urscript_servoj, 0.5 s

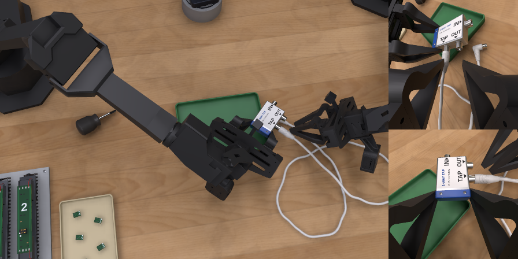R joints 41 47 62 52 74 75, 377 12 54, -45 61 -65, 79 62 3, 44. L joints 31 31 90 57 64 27, 398 87 65, -29 -71 -64, -53 68 -51, 27. Camera 647 -209 863, -36 11 -93, 28 96 0
servoj([0.7196, 0.8248, 1.0887, 0.9056, 1.2902, 1.3113]) # right
rq_move(85) # right
servoj([0.5408, 0.5470, 1.5757, 1.0011, 1.1174, 0.4757]) # left
rq_move(149) # left

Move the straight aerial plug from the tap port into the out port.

servoj([0.7198, 0.8249, 1.0887, 0.9052, 1.2902, 1.3123]) # right
rq_move(101) # right
servoj([0.5652, 0.6285, 1.4695, 1.0218, 1.1562, 0.4844]) # left
